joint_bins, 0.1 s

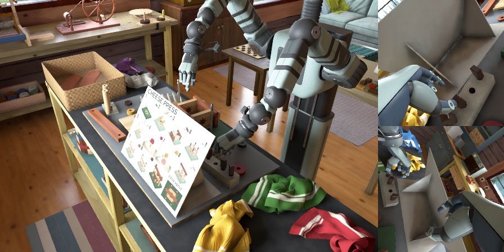R joints 149 17 30 95 17 -26 -36, 565 -99 1126, 0 1 -100, 83 56 0, 23, tips 13 15 104, 13 64 105, 6 37 62, -8 34 56. L joints 132 -12 -13 98 -33 4 4, 577 113 953, -5 -20 -98, -96 26 -1, 21, tips 13 -16 104, 13 -63 105, 5 -37 63, -8 -34 56. Torso joints 736. Base. Camera 1167 745 1633, -48 -68 -55, -82 58 0

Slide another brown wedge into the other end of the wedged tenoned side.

128 128 128 128 128 128 128 73 128 128 128 128 128 128 128 128 128 128 128 128 131 129 137 134 143 132 136 52 128 127 128 128 128 128 128 128 128 128 128 128 128 128 128 128
